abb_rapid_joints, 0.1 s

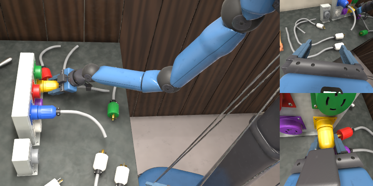R joints 37 13 64 12 -29 -41, 563 -547 866, 66 -37 -65, -20 -93 32, 49. L joints -8 -30 121 45 -47 120, 387 55 990, 61 -62 -50, -74 -67 -7, 94. Torso joints 802. Base. Camera 635 278 1909, -33 -53 -78, -93 34 16
T_ROB_R: MoveAbsJ [36.7,12.9,64.0,12.2,-28.5,-40.6], vmax, fine, tool0;
T_ROB_R: g_MoveTo 49.4;
T_ROB_L: MoveAbsJ [-7.9,-29.5,120.9,45.5,-47.4,119.9], vmax, fine, tool0;
T_ROB_L: g_MoveTo 94.0;
Set_torso [801.6];
Set_base [0.0,0.0,0.0];

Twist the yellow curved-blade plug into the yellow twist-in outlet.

T_ROB_R: MoveAbsJ [37.7,13.2,64.3,16.4,-31.1,-42.5], vmax, fine, tool0;
T_ROB_R: g_MoveTo 39.1;
T_ROB_L: MoveAbsJ [-8.0,-29.6,120.9,45.5,-47.4,119.9], vmax, fine, tool0;
Set_base [0.1,0.0,0.0];
